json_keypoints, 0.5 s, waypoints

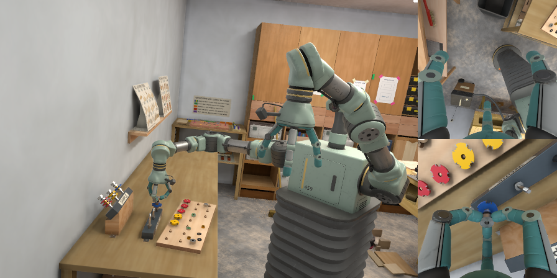R 408 -616 88, 0 0 -100, 93 -38 0, 17, tips 0 -17 131, 14 8 132, -14 8 131. L 563 113 504, 0 0 -100, 0 -100 0, 142, tips 0 82 147, 71 -41 147, -71 -41 147. Base. Camera 1254 513 711, -69 -69 -22, -72 69 10
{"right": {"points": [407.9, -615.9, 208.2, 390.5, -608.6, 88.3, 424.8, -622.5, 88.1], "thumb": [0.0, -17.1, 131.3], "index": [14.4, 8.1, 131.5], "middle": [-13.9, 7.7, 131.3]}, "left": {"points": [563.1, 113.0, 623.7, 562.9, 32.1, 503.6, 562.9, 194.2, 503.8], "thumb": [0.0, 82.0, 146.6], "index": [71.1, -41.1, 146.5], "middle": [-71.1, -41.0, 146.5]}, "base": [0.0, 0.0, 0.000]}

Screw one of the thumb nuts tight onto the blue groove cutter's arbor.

{"right": {"points": [407.8, -614.4, 210.1, 398.8, -608.8, 90.1, 417.6, -620.0, 90.1], "thumb": [0.0, -5.1, 123.3], "index": [-2.8, -2.6, 117.5], "middle": [1.5, -4.8, 118.2]}, "left": {"points": [562.6, 113.2, 623.7, 562.5, 32.2, 503.7, 562.5, 194.3, 503.7]}, "base": [-0.1, -0.1, 0.000]}
